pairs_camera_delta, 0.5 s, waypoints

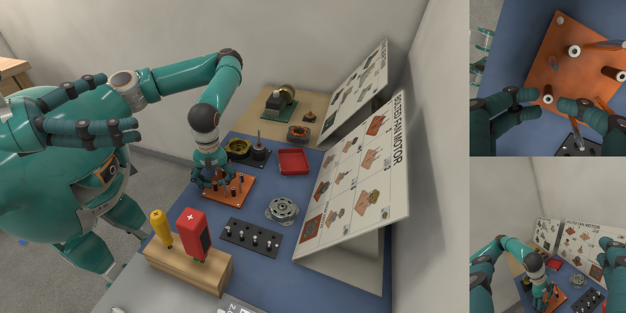R -185 -80 374, 82 -35 46, 56 63 -53, 126, tips 0 -75 146, 12 74 147, -12 74 147. L -60 84 744, 6 75 66, 100 -3 -6, 17, tips 0 19 130, 12 -17 131, -12 -14 130. Base. Camera 1387, -6 -75 -66

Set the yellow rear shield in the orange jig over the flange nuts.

R: position x=+0 y=+0 z=+0 | L: position x=-1 y=-6 z=-5 rotation rx=+0.0 ry=-0.1 rz=-0.1 grip=-2 thumb thumb_x=+0 thumb_y=-1 thumb_z=+0 index index_x=+0 index_y=+1 index_z=+0 middle middle_x=+0 middle_y=-1 middle_z=+1 | base forward=+0 left=+0 turn_left=+0.0
